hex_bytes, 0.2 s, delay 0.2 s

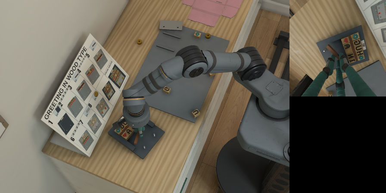R -119 1577 674, 0 100 0, -96 0 28, 17. Base. Camera 1644, -6 88 47, 100 6 0

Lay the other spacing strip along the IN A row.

7F37FD89A800800800E9D800800800
